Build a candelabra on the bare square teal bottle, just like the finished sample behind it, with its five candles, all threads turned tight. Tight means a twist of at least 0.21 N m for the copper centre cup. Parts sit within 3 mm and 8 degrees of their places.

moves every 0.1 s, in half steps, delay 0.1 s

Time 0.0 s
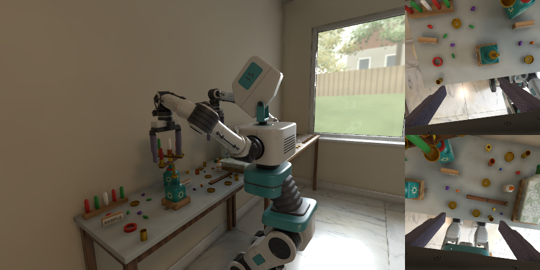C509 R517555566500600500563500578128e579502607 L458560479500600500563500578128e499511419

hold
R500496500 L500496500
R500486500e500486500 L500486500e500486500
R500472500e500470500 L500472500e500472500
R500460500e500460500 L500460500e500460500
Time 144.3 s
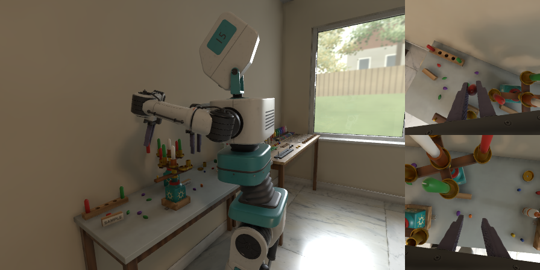C509 R486576567495600504568500574044e552506602 L424552528469595505513499599019e443497450

R516530600504520502500 L605488511499510497500
R515532602504520502500 L606498504498510499500
R515534602504520502500 L606506498500512500500
R514536599504520502500 L605516493500512500500
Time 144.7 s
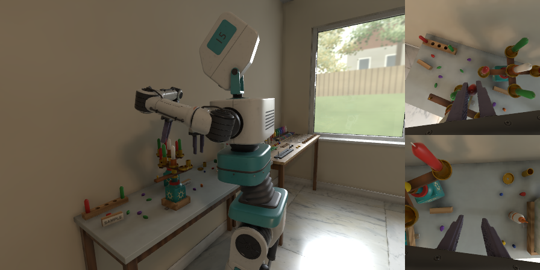C509 R489583589494600507578500563044e564510604 L447550530469595507522500598019e446494453

R514536599504518502500 L598526487499510497500
R514538599504518502500e518508500 L590530483499510497500e508502515
R513540598504520502500 L567528483499508497500
R514540597504520502500 L545524487498506499500
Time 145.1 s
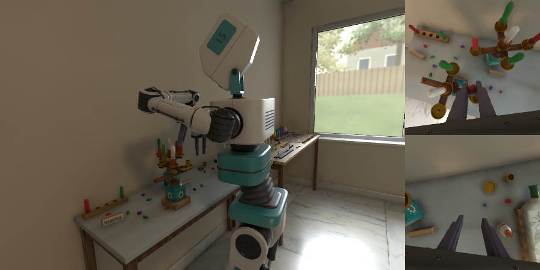C509 R492591611494599509586500551044e570514605 L468555527470595510530499596019e448494457

R514544597504520502500 L524516492
R514544597504520502500 L513508496
R512544596504520502500 L505502498501500498500
R511546593504520500500 L501502498
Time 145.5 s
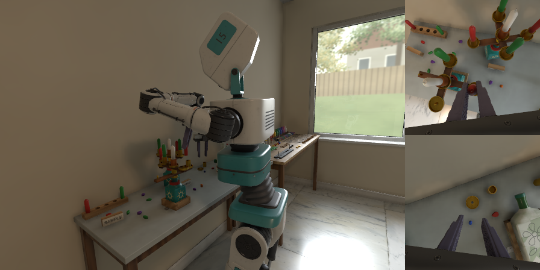C509 R495601633495599511593500537044e569517605 L473558526471595510531500595019e448495459

R510548590504520500500
R508546585504518502500 L500500500
R507536566504514502500
R504526545504510502500
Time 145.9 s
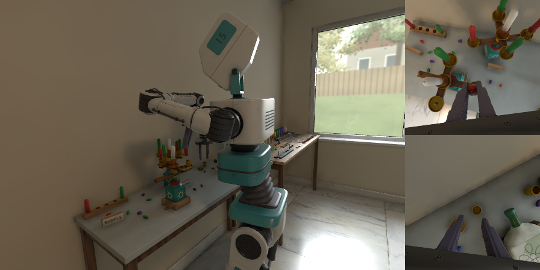C509 R498611652497599514597500523044e561523604 L473559526471595510531499595019e448495458

R500514527504506502500
R498508513
R500504504
hold
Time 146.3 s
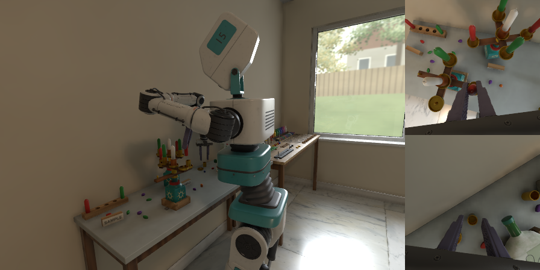C509 R498614657497599515598500520044e557525603 L473558526471595510531499595019e448495458

hold
R498530499 L508516497
R499558502 L515530497
R500550500 L510528498
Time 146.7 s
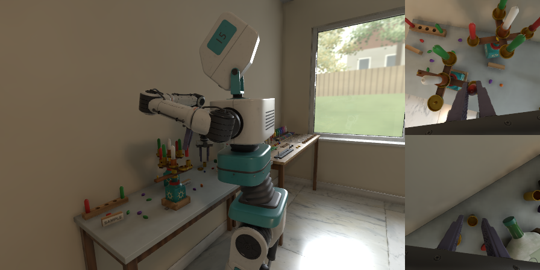C509 R498619657497599515598500520044e556527603 L474561525471595510531499595019e448496459

R500524500500500500460 L503520499
R500508500500500500460 L501518498
R500502500500500500460 L500520500
L499524502
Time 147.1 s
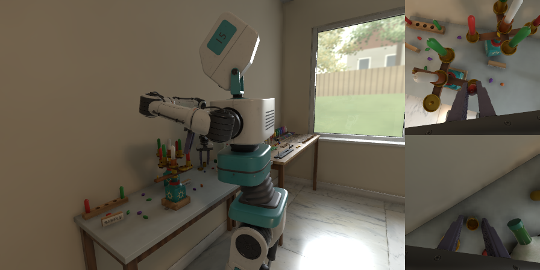C509 R498624658497599515598500520038e554531602 L475566525471595510531499595019e448499460

R500500500500500500473 L500526500
L500518500
L502506501
hold
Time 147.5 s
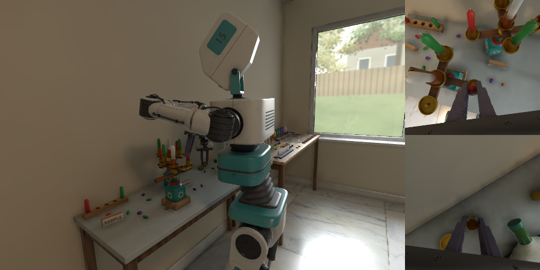C509 R498624657497599515598500520027e554531602 L475570525471595510531500595019e447501460

hold
hold
hold
L500502500500500500514
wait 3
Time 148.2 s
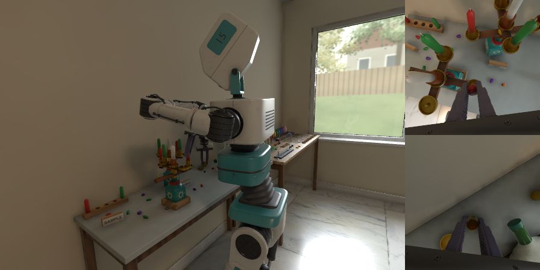C509 R498624657497599515598500520027e554531602 L475570525471595510531500595020e448501460

hold
hold
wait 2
R500480500 L500476500
R502460496 L500452500
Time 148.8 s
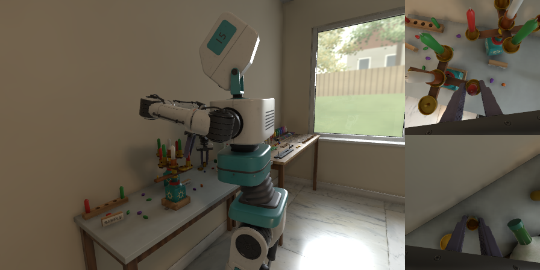C509 R498624657497599515598500520027e554531602 L475569525471595510531500595033e447501460

R508452479500496500500e537462512 L500438500e505464491
R513452462500492500500 L498438499500500500503
R518450438500492500500 L495452502
R522448417498490499500 L487466507
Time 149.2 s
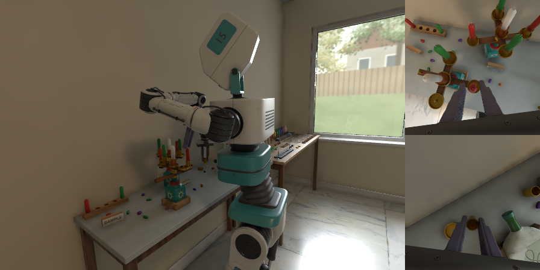C509 R500613652496599516597500523027e562523604 L475556525471595510531499595033e449495459

R521452405498488499500 L470468514
R519454402498488499500 L452466518
R516458398498488499500 L430468523
R514460397498486499500 L412474523
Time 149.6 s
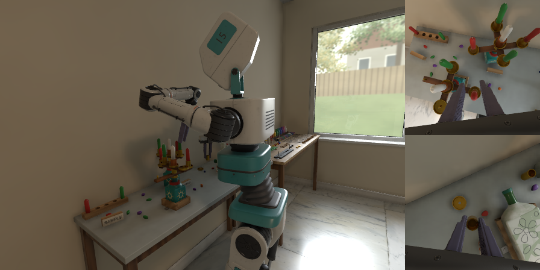C509 R505602631494599516595500531027e578518605 L467549529471595510531500595036e449492458

R510462397498488499500 L401486519
R506464395498488499500 L397500513502502501500e485508477
R504464394496488498500 L398516506e483512476
R500466394496488498500 L401526501
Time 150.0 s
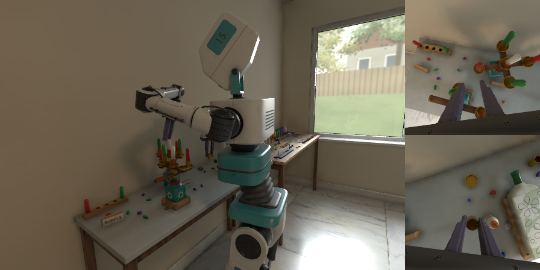C509 R507594609493599515592500540027e586517603 L445547532472595510532499595036e446493454

R495466394498488499500 L404538494
R494468394498486499500 L408548491
R489468393498486499500e453482505 L412554487
R486470394498488499500e441476506 L418558485
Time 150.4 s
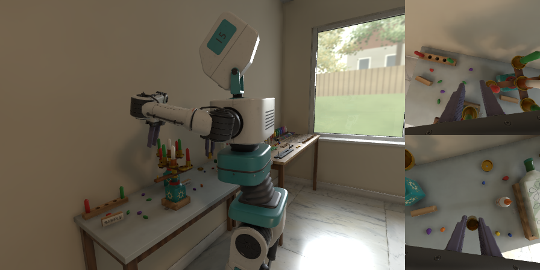C509 R507587586492599514587500549027e583515604 L424556530471595510532499595036e442500449

R484470395498488499500e425478502 L420562482
R481470396498488499500e417478500 L424568482
R478470394498488499500e403468491 L426570478
R472472396498488499500 L430574478
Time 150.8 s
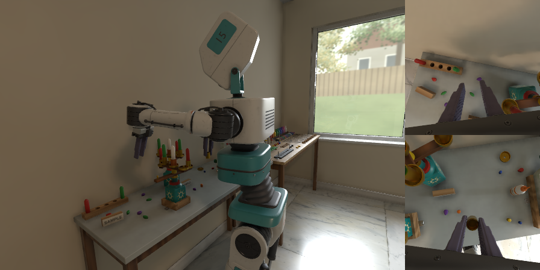C509 R503580563491599513583500556027e567510604 L407571526471595510532499595036e439508445

R469472397498486499500 L432574474
R465472397498486499500 L437574474e496534491
R461474400499488502500 L441576475e497534496
R459474400499488502500 L447572475e499536497
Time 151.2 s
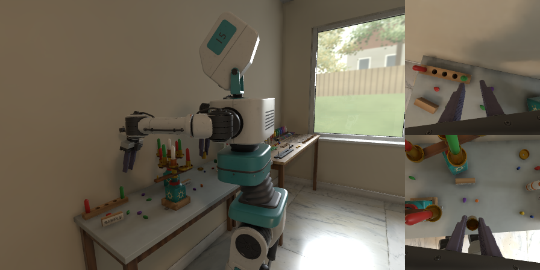C509 R497574540490599513577499564027e543502598 L392587520471595510532499595036e438517443

R455474403497488501500 L461558480
R452474406497488501500 L473538486
R447476406498488499500 L484522492
R443476408500488500500 L493512496
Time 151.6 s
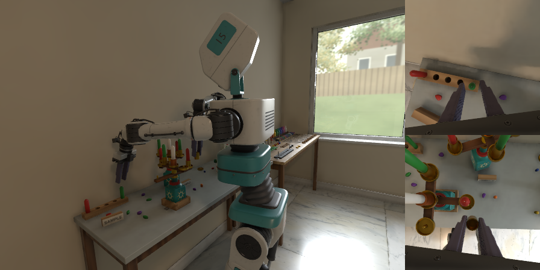C509 R487568518489599512571499571027e522497583 L384599516471595510532499595036e438523443

R441478414499488502500 L496504498
R442480421499488502500e451486428
R450484439499490502500
R463490459499492502500
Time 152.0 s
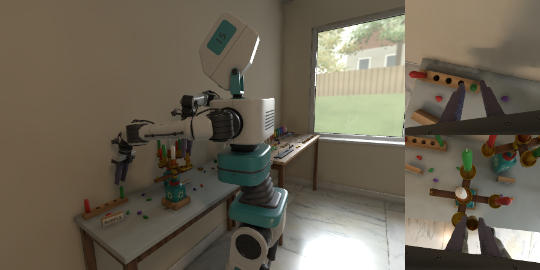C509 R475563500489599511564499577027e508494565 L384600515471595511532499595036e438524443

R477496479
R488498492
R495498497499500502500
hold
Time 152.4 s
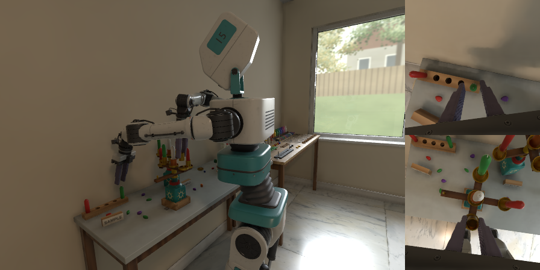C509 R470562495488599510562500578027e504494559 L384600515471595511532499595036e438524443

hold
R500500500
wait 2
R508514493 L500530500
R515526488 L502558501
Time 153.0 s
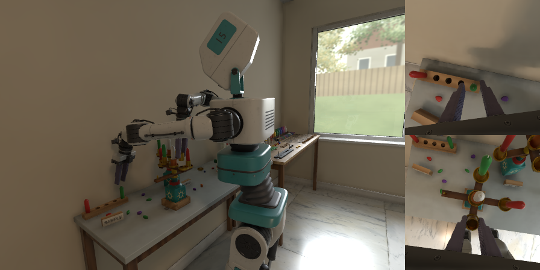C509 R470563495487599510562500578027e504494559 L384600515471595511532499595036e438524443

R512526490 L502570501
R504520497 L499564502
R500518500 L500544500
R500518500 L502522501500502500479
